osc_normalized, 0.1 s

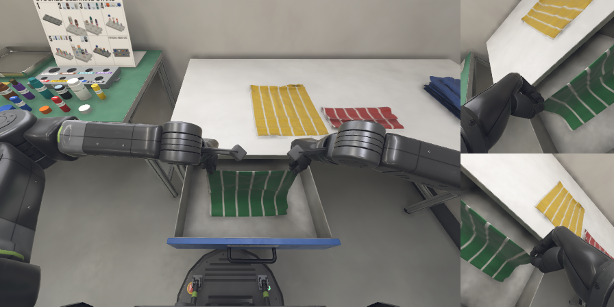R 394 -197 860, -11 1 -99, 98 14 -11, 0, tips 15 35 125, 21 48 125, 3 46 125, -13 47 122, -28 49 109. L 394 56 860, -12 0 -99, -98 15 12, 0, tips 15 -35 125, 21 -48 125, 4 -48 125, -13 -47 122, -27 -49 109. Base. Head 0 47. Camera 127 -1 1296, 59 0 -81, 0 -100 0

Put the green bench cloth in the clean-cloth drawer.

[0.042, 0.000, -0.041, 0.000, -0.026, -0.004, 1.00, 0.000, 0.000, 0.000, 0.000, 0.000, 0.000, 0.000, 0.000, 0.000, 0.000, 0.000, 0.000, 0.000, 0.000, 0.000, 0.042, -0.001, -0.045, 0.002, -0.025, 0.011, 1.00, 0.000, 0.000, 0.000, 0.000, 0.000, 0.000, 0.000, 0.000, 0.000, 0.000, 0.000, 0.000, 0.000, 0.000, 0.000, 0.000, 0.000, 0.000, 0.000, 0.000]
